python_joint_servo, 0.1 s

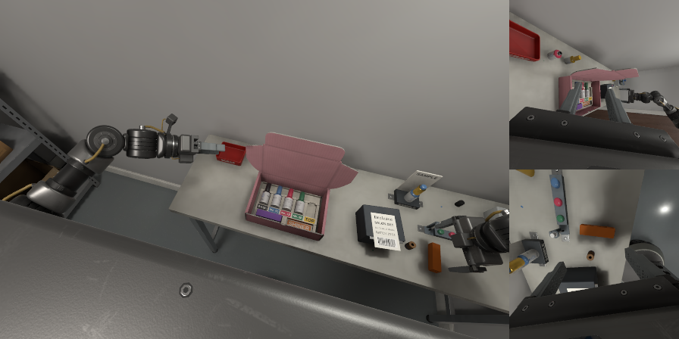R joints 74 66 -111 102 -51 -15 19, 417 -475 123, 9 0 -100, -97 -22 -9, 108. L joints 9 44 -12 107 -54 2 101, 498 236 239, 45 -79 -42, -25 -56 79, 44. Torso joints 912. Base. Head 15 58. Camera 116 17 794, 52 14 -84, 26 -97 0
right.servo_j([1.298, 1.159, -1.940, 1.772, -0.894, -0.270, 0.327])
right.gripper.move(0.108)
left.servo_j([0.162, 0.773, -0.209, 1.861, -0.936, 0.034, 1.761])
left.gripper.move(0.044)
torso.move(0.912)
base.move(0.000, 0.000, 0.000)
head.move(0.261, 1.005)

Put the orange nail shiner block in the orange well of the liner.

right.servo_j([1.233, 1.117, -1.931, 1.598, -0.877, -0.176, 0.460])
left.servo_j([0.161, 0.773, -0.209, 1.860, -0.935, 0.036, 1.760])
head.move(0.263, 1.004)
